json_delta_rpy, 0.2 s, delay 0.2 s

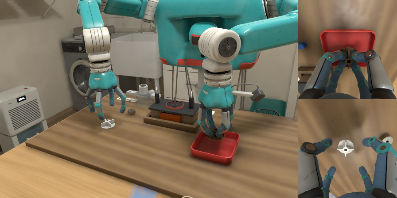R 561 -171 72, 0 0 -100, -31 95 0, 81, tips 0 -47 123, 48 0 123, 0 47 123, -48 0 123. L 566 169 69, -1 1 -100, 72 69 0, 10, tips 0 13 121, 9 0 122, 0 -9 121, -13 0 123. Base. Camera 1098 285 383, -80 -45 -38, -47 88 -7

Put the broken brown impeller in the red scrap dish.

{"left": {"grip": 0.00, "middle": {"middle_x": -1.0, "middle_y": -1.1, "middle_z": 0.0}, "ring": {"ring_x": 0.5, "ring_y": 0.0, "ring_z": -1.0}}}
